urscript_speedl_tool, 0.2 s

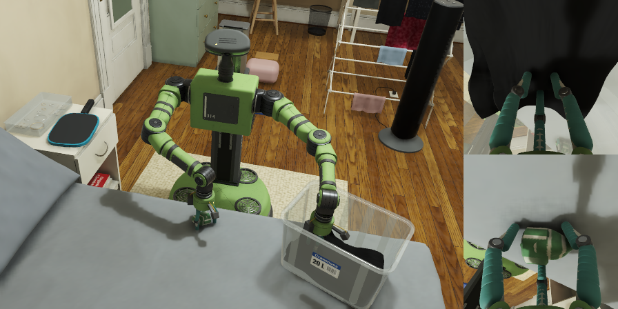R -39 1215 1220, 0 100 0, -47 0 -88, 77. L 381 1174 1081, -2 100 1, -10 1 -100, 38. Camera 1222, 4 58 81, 100 -6 0

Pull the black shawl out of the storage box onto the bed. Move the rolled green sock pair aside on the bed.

speedl(in_tool([-0.002, 0.003, -0.019, 0.00, 0.00, 0.00]), a=5) # right
rq_move(139) # right
speedl(in_tool([0.000, -0.001, 0.000, 0.00, -0.03, -0.01]), a=5) # left
rq_move(185) # left
